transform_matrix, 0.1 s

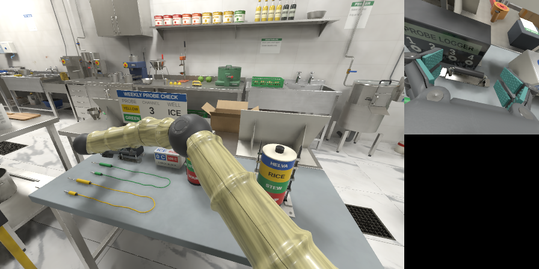R 930 314 81, 76 -31 -56, -38 -93 1, 112. Head -6 26. Camera 142 -10 531, 89 -9 -44, -10 -99 0
matrix: 0.523 -0.378 0.764 0.930 -0.209 -0.926 -0.315 0.314 0.826 0.005 -0.563 0.081; gripper: 0.112
head: -0.103 0.453

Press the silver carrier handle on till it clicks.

matrix: 0.519 -0.379 0.766 0.939 -0.209 -0.925 -0.316 0.310 0.829 0.004 -0.560 0.058
